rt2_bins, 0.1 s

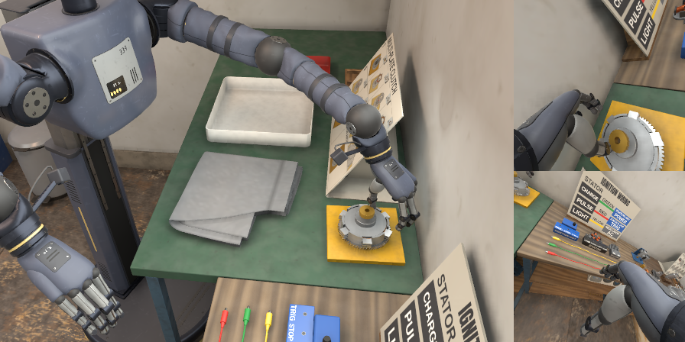R 415 -446 1053, 0 0 -100, 100 0 0, 96, tips 15 -12 123, 21 106 124, 4 106 125, -13 107 122, -28 104 102. L 766 73 938, 0 0 -100, -95 30 1, 62, tips 11 -6 124, 23 -82 126, 6 -83 125, -10 -40 66, -22 -40 60. Camera 892 -689 1705, -39 65 -65, 87 49 -4

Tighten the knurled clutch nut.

0 128 128 128 128 128 128 0 128 128 128 128 128 128 128 128 128 128 128 128 128 128 128 129 125 127 127 128 140 113 129 127 128 128 128 128 128 128 128 128 128 128 128 128 128
